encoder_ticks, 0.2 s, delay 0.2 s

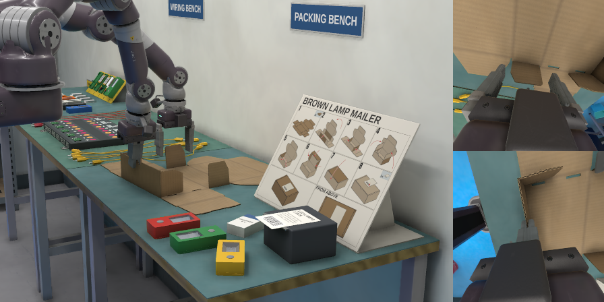R joints -29 47 40 74 40 17 -100, 410 50 68, -1 21 -98, 100 1 0, 2. L joints -5 78 15 40 0 49 -84, 591 138 60, -2 0 -100, -100 -1 2, 94. Torso joints 827. Base. Camera -366 -1501 546, 56 79 -25, 82 -57 0
1721,2585,2499,2894,2505,2240,908,2,1986,2935,2213,2503,2049,2602,1095,94,827,0,0,2048

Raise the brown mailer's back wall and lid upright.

1720,2594,2490,2895,2493,2242,920,0,1987,2963,2209,2485,2049,2590,1094,94,827,0,0,2048
